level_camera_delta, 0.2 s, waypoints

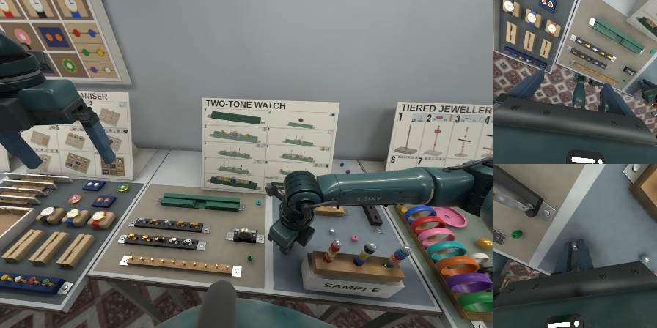R 103 476 241, 0 100 0, 73 0 69, 14. L -300 201 257, 0 100 1, 99 0 11, 110. Base. Camera 490, 0 64 77, 100 0 0

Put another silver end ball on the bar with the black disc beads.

R500486500500497500486 B500500500
